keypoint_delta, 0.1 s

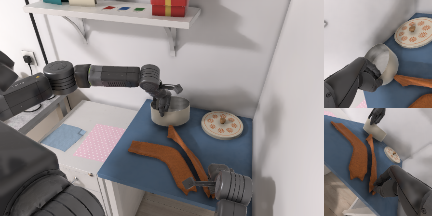R 163 649 434, 1 100 9, 9 -9 99, 0, tips 14 40 125, 20 51 126, 5 50 126, -13 47 122, -27 49 110. L 8 587 754, -5 99 -10, -42 -11 -90, 0, tips 15 -38 124, 20 -51 124, 4 -51 125, -12 -62 121, -28 -49 109. Base. Camera 681, 0 60 80, 100 0 0

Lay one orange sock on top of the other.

R506498526501501495496502495t505531485i499482492m501490495l500500500 L497509498500500502499499502t500484494i500507497m501509495r500499500l500500500 B500500500
